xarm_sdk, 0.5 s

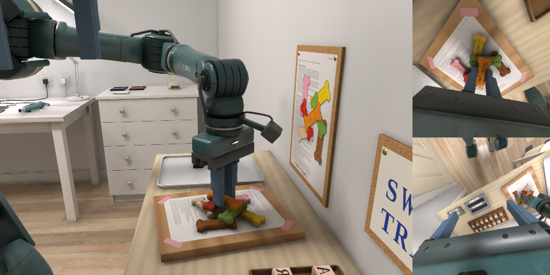R 402 -109 316, 0 0 -100, 0 100 0, 110. L 517 137 53, 0 1 -100, -53 -85 0, 19. Base. Camera 599 -361 322, -21 93 -30, 98 22 -2
right.set_servo_cartesian([401.8, -109.5, 316.2, 180.0, 0.1, 179.9])
right.set_gripper_position(850)
left.set_servo_cartesian([516.8, 136.8, 53.5, -179.8, 0.3, -32.3])
left.set_gripper_position(149)
base.move(0.0, 0.0, 0.0)

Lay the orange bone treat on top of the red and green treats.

right.set_servo_cartesian([402.2, -109.4, 316.2, 180.0, 0.0, 179.9])
left.set_servo_cartesian([505.8, 134.0, 95.1, -179.9, 0.3, -32.3])
left.set_gripper_position(265)
